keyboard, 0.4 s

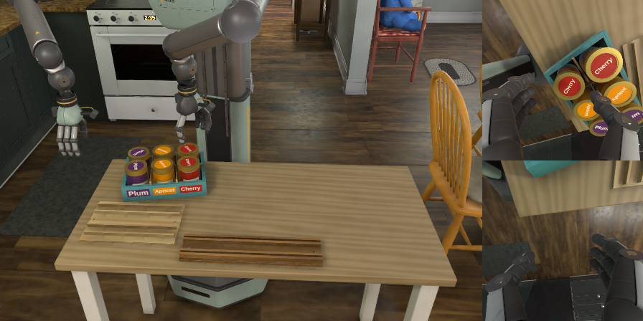R -558 765 1280, 0 100 -1, -11 -1 -99, 91, tips 0 -55 145, 23 54 146, 0 53 147, -23 54 147. L -173 738 1297, 3 100 3, -56 4 -83, 88, tips 0 54 145, 23 -52 147, 0 -52 147, -23 -52 147. Base. Camera 1703, -1 55 84, 100 2 0

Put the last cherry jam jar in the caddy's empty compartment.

L> d17 r22 w2 z2
